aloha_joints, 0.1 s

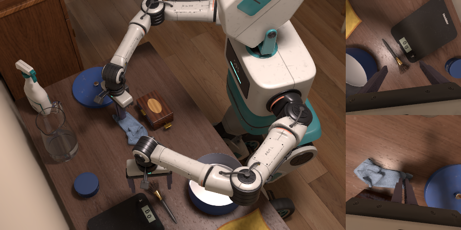R joints 91 23 -95 74 -88 85 25, 546 -124 18, 0 -1 -100, 44 -90 1, 7. L joints 106 41 -105 88 -78 86 -56, 516 234 88, 0 0 -100, 98 -18 0, 108. Torso joints 236. Base. Camera 592 889 1523, -13 -53 -84, -96 28 -3
[1.842, 0.715, -1.828, 1.529, -1.366, 1.506, -0.975, 0.85, 1.580, 0.399, -1.665, 1.297, -1.543, 1.490, 0.444, 0.06, 0.236, 0.000, 0.000, 0.000]

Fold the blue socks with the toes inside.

[1.843, 0.716, -1.828, 1.530, -1.366, 1.506, -0.975, 0.84, 1.609, 0.380, -1.651, 1.313, -1.525, 1.519, 0.513, 0.06, 0.236, 0.000, 0.000, 0.000]
